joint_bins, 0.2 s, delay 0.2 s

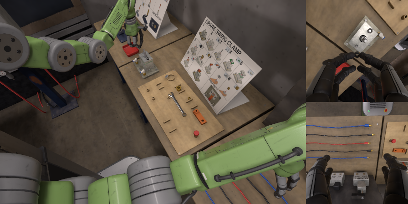R joints 14 10 71 33 117 151 13, 561 -319 270, 0 0 -100, 0 100 0, 126, tips 18 -74 147, 18 74 147, -18 74 147, -18 -74 147. L joints 36 41 2 61 132 132 134, 529 525 145, -1 -1 -100, -78 -62 1, 10, tips 19 13 146, 18 -13 146, -18 -9 144, -18 8 144. Torso joints 811. Base. Camera 299 -316 817, 15 53 -83, 88 -46 -14

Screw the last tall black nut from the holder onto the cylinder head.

128 128 128 128 128 128 128 255 128 128 128 128 128 128 128 128 128 128 128 128 128 129 126 126 131 123 131 0 128 128 128 128 127 128 128 128 128 128 128 128 128 128 128 128
